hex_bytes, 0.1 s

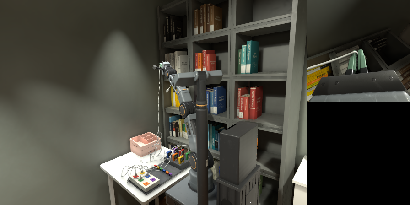R 73 -43 1493, -29 -41 86, 13 -91 -39, 3. Base. Camera 762, -1 18 98, 100 6 0

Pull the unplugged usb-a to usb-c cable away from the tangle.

800800800800800800FDF800800800
